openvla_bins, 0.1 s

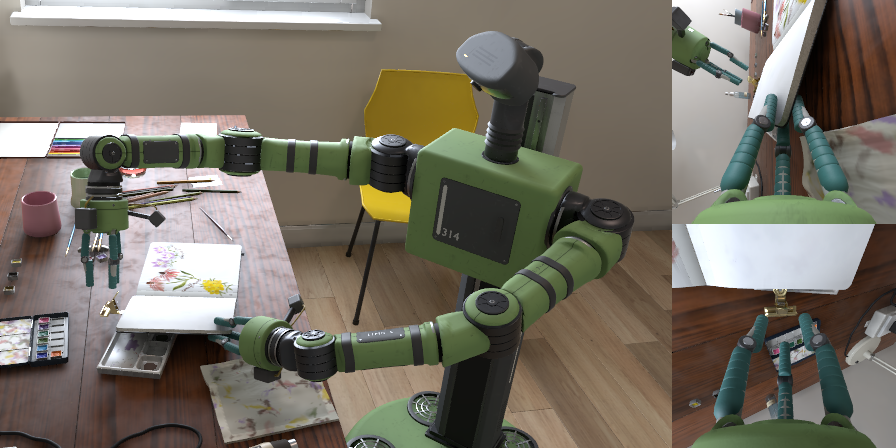R -417 101 1376, -1 99 11, 64 9 -76, 42. L -201 187 1329, -75 -8 66, 59 39 71, 20. Camera 874, 7 -87 -48

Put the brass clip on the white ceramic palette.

128 128 128 128 128 128 105 128 125 127 127 127 132 0
